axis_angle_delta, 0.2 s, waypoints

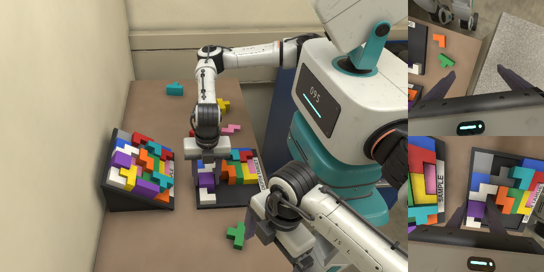R 408 -40 39, 0 0 -100, -100 10 0, 55. L 329 282 138, 0 0 -100, -34 94 0, 128. Base. Camera 526 560 778, -13 -73 -67, -99 17 1

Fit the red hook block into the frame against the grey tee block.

right position: 0.0 0.0 1.1; rotation: 0.75 -0.66 0.03 0.1; gripper: 6.1
left position: 0.0 0.0 0.0
base: 0.0 0.0 0.0
